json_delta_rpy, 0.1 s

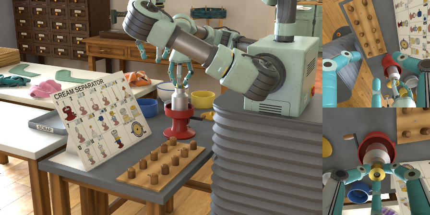R 467 -152 220, 0 0 -100, 63 77 0, 26, tips 0 -20 147, 19 11 147, -18 11 147. L 437 109 382, 0 0 -100, 98 19 0, 67, tips 0 42 146, 36 -21 146, -36 -21 147. Base. Camera -263 1374 675, 45 -84 -32, -88 -47 0

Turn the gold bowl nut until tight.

{"right": {"grip": 0.21, "thumb": {"thumb_x": 0.0, "thumb_y": -1.3, "thumb_z": 0.1}, "index": {"index_x": 1.4, "index_y": 0.5, "index_z": 0.2}, "middle": {"middle_x": -1.5, "middle_y": 0.5, "middle_z": 0.3}}, "left": {"grip": 0.48}}
